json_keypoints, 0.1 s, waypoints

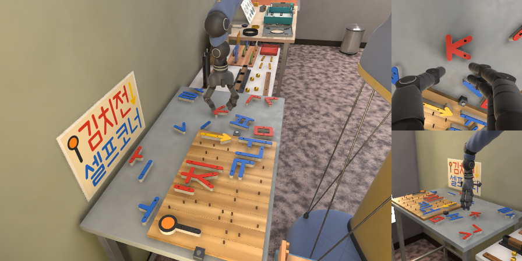R 605 -342 72, -3 0 -100, -99 -16 3, 50, tips 0 -37 176, 15 36 178, -15 36 178. Base. Camera 685 655 724, 4 -78 -62, -100 0 -5
{"arm": {"points": [608.5, -342.3, 191.6, 639.8, -336.6, 70.7, 570.4, -347.5, 72.6], "thumb": [0.0, -37.1, 176.5], "index": [15.2, 35.6, 178.1], "middle": [-15.2, 35.6, 177.9]}, "base": [0.0, 0.0, 0.000]}

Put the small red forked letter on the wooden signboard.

{"arm": {"points": [612.5, -389.7, 177.5, 644.1, -383.4, 56.8, 576.2, -397.7, 58.2], "thumb": [0.0, -35.9, 176.6], "index": [15.2, 35.3, 178.0], "middle": [-15.2, 35.4, 177.8]}}
